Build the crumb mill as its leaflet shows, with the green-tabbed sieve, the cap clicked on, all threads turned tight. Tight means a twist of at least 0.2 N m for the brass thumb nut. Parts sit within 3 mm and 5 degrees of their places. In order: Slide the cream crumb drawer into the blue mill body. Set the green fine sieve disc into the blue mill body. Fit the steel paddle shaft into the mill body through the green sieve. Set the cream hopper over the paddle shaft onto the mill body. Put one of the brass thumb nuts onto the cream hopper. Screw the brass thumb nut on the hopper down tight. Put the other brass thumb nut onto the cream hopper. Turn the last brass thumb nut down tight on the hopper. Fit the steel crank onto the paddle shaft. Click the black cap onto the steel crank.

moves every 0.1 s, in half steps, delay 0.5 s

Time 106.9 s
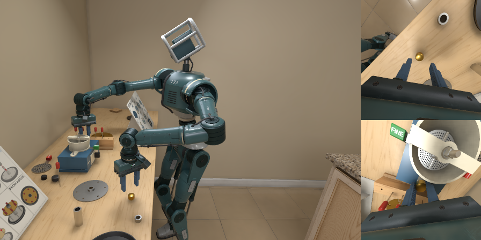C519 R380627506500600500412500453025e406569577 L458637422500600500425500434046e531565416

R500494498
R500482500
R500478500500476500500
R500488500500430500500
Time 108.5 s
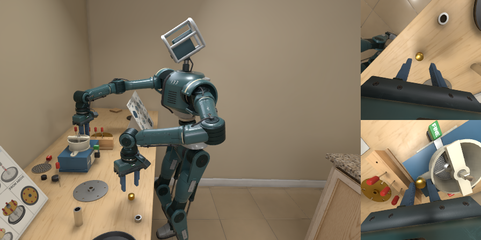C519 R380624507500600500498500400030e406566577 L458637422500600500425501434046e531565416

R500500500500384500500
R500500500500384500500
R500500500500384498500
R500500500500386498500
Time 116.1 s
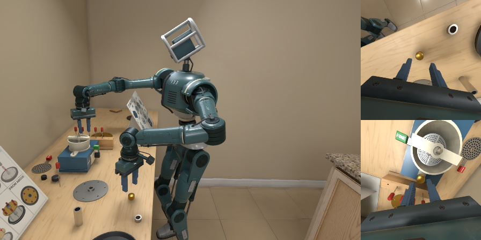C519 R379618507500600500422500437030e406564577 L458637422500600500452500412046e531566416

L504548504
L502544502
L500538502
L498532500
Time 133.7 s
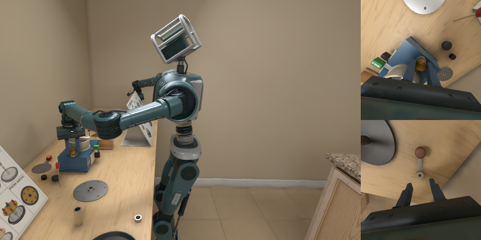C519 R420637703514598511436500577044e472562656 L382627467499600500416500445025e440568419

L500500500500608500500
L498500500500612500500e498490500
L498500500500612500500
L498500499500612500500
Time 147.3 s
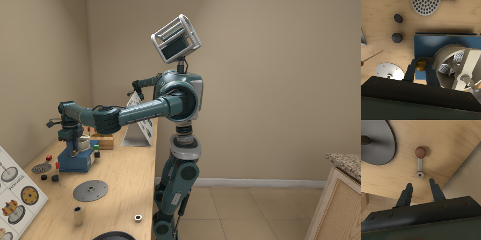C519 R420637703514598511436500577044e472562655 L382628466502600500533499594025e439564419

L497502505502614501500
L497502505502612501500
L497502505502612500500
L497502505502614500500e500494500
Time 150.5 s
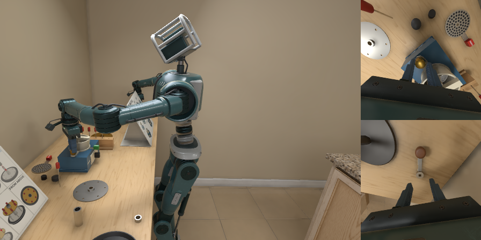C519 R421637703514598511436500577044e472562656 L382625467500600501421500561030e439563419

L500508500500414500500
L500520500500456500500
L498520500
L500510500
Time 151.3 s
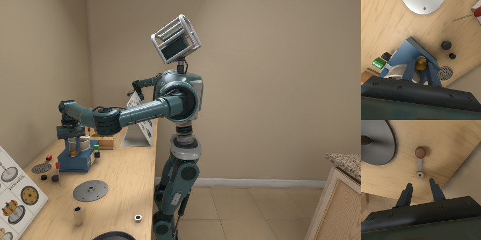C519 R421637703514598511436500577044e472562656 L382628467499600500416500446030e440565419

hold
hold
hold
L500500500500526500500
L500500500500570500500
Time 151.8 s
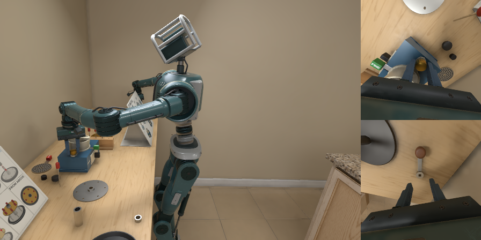C519 R420637703514598511436500577044e472562656 L382628467499600500416500446029e440566419

L500500500500600500500
L498500500500608500500
L498500500500610500500e498488500
L498500500500612500500
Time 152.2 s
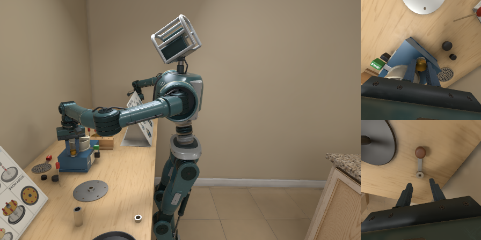C519 R421637703514598511436500577044e472562656 L382628467500600500415500447025e440566419

L498500500500614500500
L496500501500612500500
L496500501500612500500
L496500501500614500500
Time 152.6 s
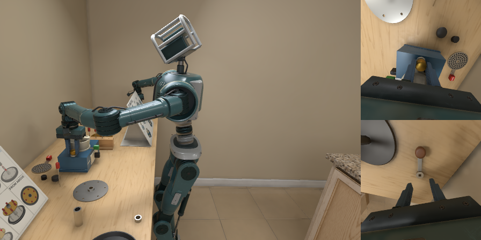C519 R421637703514598511436500577044e472562656 L382628467500600500401500516025e439564419

L494500501500614502500
L497500503501614504500
L497500503501612504500
L497500503500614502500e500494500
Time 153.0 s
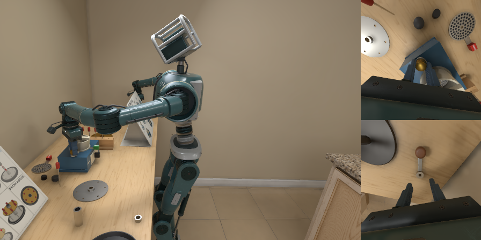C519 R421637703514598511436500577044e472562656 L382628467501600500445500583025e439564419

L499500504500616502500
L500500502500614502500
L500500502500612502500
L499502502500612502500
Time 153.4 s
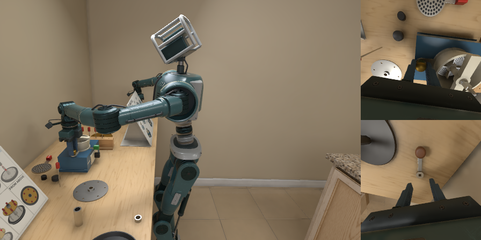C519 R421637703514598511436500577044e472562656 L382628466502600500524500597025e439564420

L498502500500612500500e500494500
L498502500500612500500
L498502500500612500500
L498502500500614500500
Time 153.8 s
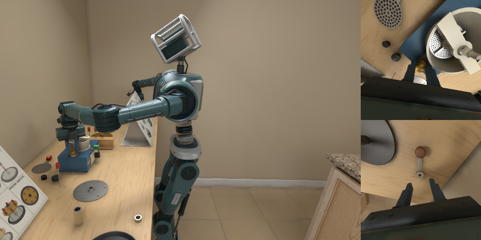C519 R421637703514598511436500577044e472562656 L382628467501600499588500548025e439563420

L496502501502588500510
L496502501502544500505
hold
hold
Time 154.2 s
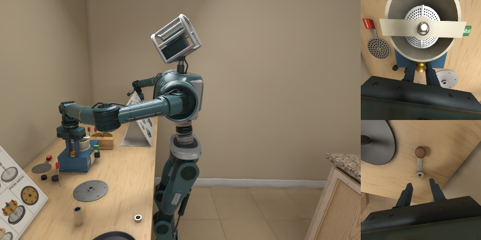C519 R421637703514598511436500577044e472561655 L382628467500600499595500468025e439562420

L500492502
L500480502
L500478502500474500500
L501486504500430500500
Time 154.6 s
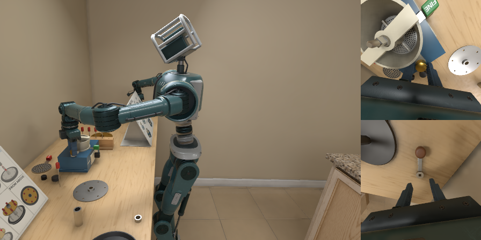C519 R420637703514598511436500577044e472561655 L382628467500600500567500426030e439562419

L500496502498400500500e500494500
L500500500500390500500
L500500500500388500500
L500500498500388500500
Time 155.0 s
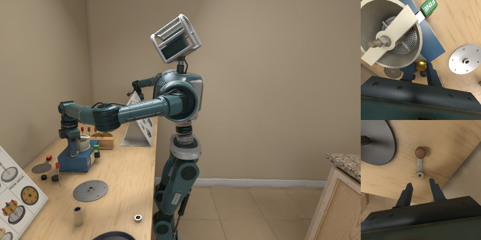C519 R420637703514598511436500577044e472561655 L382626467500600500568500427030e439561419

L500500500500388500500
L500500500500388500500
L500500500500388500500
L502500500500388500500
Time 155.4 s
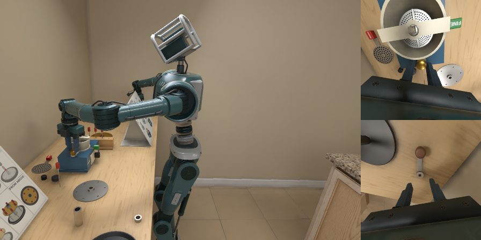C519 R421637703514598511436500577044e472562656 L382625467500600500600500490030e439561419

L502500500500390500500e501496498
L500500500500388500500
L498500500500388500500
L498500500500386498500
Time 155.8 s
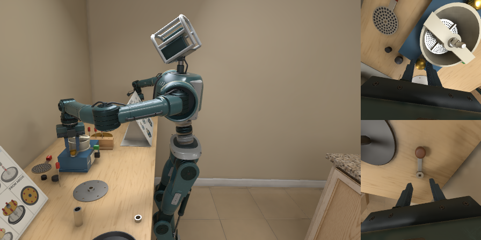C519 R420637703514598511436500577044e472562656 L382625467500600500574500567030e439562419

L500500500500388498500
L502500501500388500500
L500500500500390500500
L500500500500388500500
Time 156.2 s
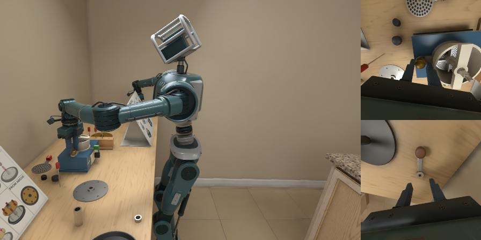C519 R421637703514598511436500577044e472562656 L382625467500600500491500600030e439561419

L500500500500388500500
L500500500500390500500
L500500500500388500500
L500500500500388500500e500498500
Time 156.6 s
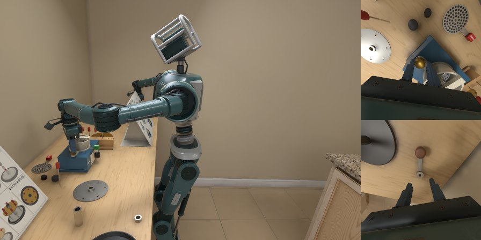C519 R421637703514598511436500577044e472562656 L382625467500600501421500561030e439562419

L500508500500412500500
L500520500500458500500
L500522500
hold
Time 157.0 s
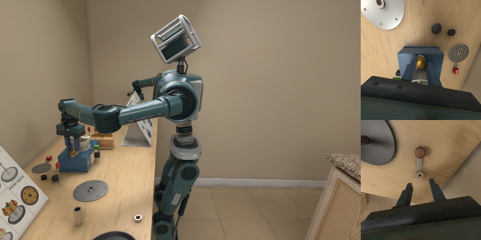C519 R421637703514598511436500577044e472562656 L382625467500600501401500483030e439563419

L500502500500500500500
hold
hold
L500500500500500500470
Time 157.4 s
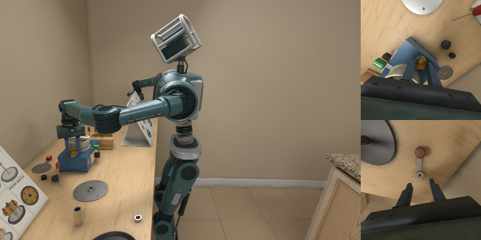C519 R421637703514598511436500577044e472562656 L382628467499600500416500446030e439564419

hold
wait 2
L500500500500526500500
L500500500500574500500
L500500500500606500500
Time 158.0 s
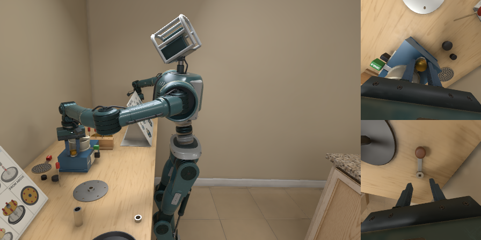C519 R420637703514598511436500577044e472562656 L382628467499600500416500446025e439565419

L500500500500616500500
L498500500500620500500
L498500499500620500500
L496500499500618500500e497492503
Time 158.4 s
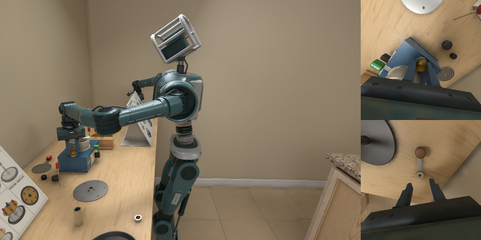C519 R421637703514598511436500577044e472562656 L382628467499600500409500459025e439565419

L496500499500618500500
L496500499500620500500
L494500501499622502500
L497500503499622504500
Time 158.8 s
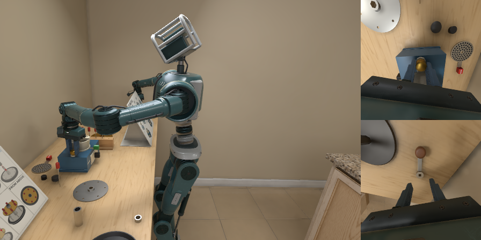C519 R421637703514598511436500577044e472562656 L382628467500600501415500552025e439564419

L497500503501620504500
L497500503500620502500e498490500
L497500503500622502500
L497500503500622502500
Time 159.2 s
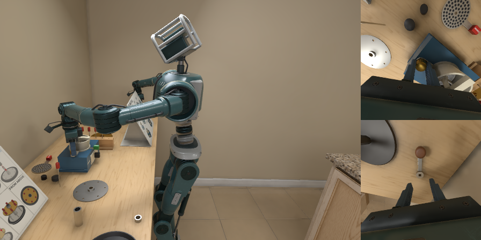C519 R420637703514598511436500577044e472562655 L382628467502600501473500596025e439563420

L497500505502620501500
L497500505502602501500
L497500505502570501500
L497500505502546501500
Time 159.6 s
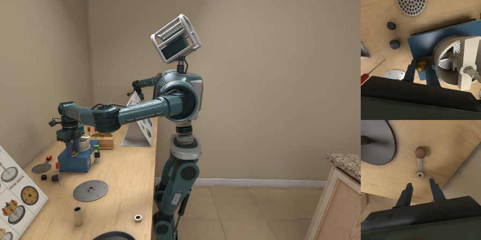C519 R421637703514598511436500577044e472562656 L382629466501600499558500581025e439562420

L497500505502538501500
L497500505502538501500
L497500505502538501500
L497500505502536501500
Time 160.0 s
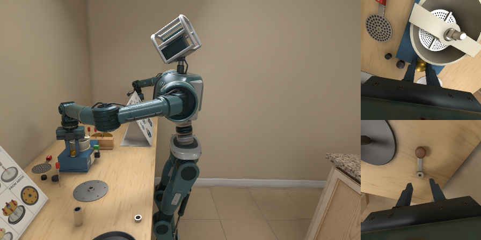C519 R421637703514598511436500577044e472562656 L382629466501600499599500517025e439562420

L497500505502536500500
L499500504502530500500
hold
hold
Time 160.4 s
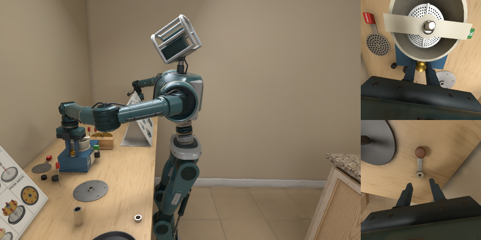C519 R421637703514598511436500577044e472562656 L382629466500600498599500488025e439562420

hold
L499500504502512500500
L499500504502522500500
L499500504502526500500
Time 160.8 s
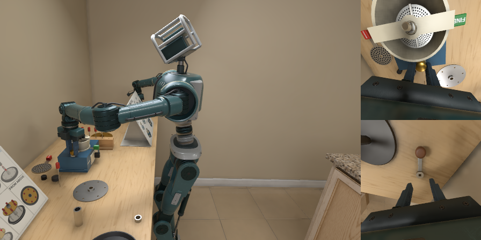C519 R421637703514598511436500577044e472562656 L382629466500600498594499466025e439562420

L499500504502524500500
L499500504502516500500e500494500
hold
hold
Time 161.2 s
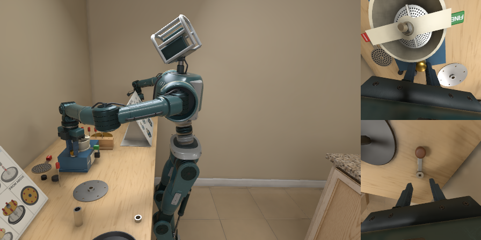C519 R421637703514598511436500577044e472562656 L382629466500600498592499460025e439562420

hold
L499500504502512500500
L499500504502522500500
L499500504502526500500
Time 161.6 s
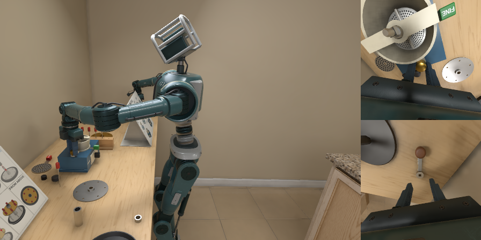C519 R421637703514598511436500577044e472562656 L382629466500600498585499448025e439561420

L499500504502526500500
L499500504502518500500
hold
hold
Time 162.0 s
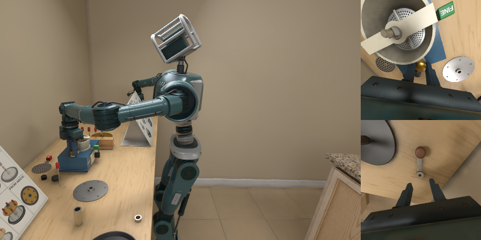C519 R421637703514598511436500577044e472562655 L382629466500600498582499443025e439561420

L499500504502500500510
L499500504502500500505
hold
hold
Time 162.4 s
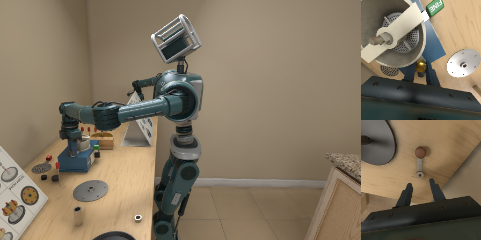C519 R421637703514598511436500577044e472562655 L382629466500600499573499432025e439561419

L500498500
L500488500
L500478500500492500500
L500482500500454500500
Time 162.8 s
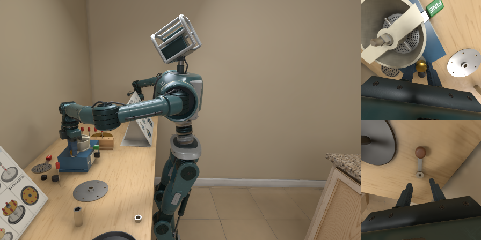C519 R421637703514598511436500577044e472562656 L382629467500600499573500432030e439561420

L502492500500412500500
L502500500500392500500
L500500500500388500500
L500500500500388500500
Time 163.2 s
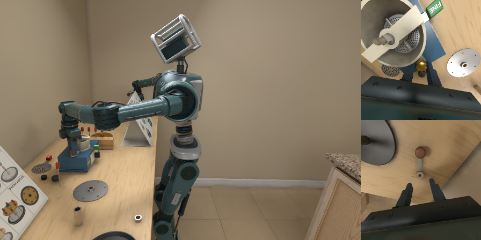C519 R420637703514598511436500577044e472562656 L382626467500600500574500433030e439560419

L500502500500396500500
L500514500500432500500e500498500
L500522498e499504502
L498516500e499506502
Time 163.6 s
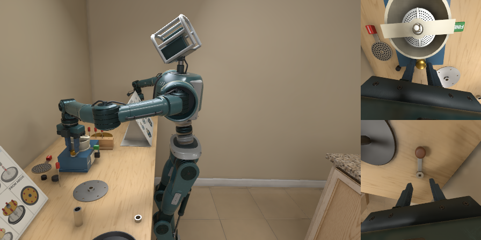C519 R421637703514598511436500577044e472562656 L382625467500600500600500500030e439560419

L500506500
hold
hold
L500500500500500500470
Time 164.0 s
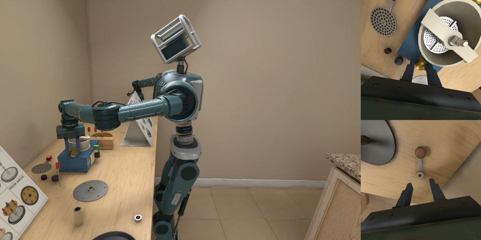C519 R421637703514598511436500577044e472562656 L382628467500600500588500548030e439561419

hold
hold
hold
L500500500500502500500
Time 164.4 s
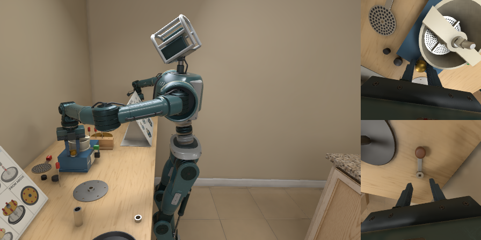C519 R421637703514598511436500577044e472562656 L382628467500600500588500547030e439561419

L500500500500512500500
L500500500500526500500
L500500500500534500500
L500500500500534500500
L500500500500532500500
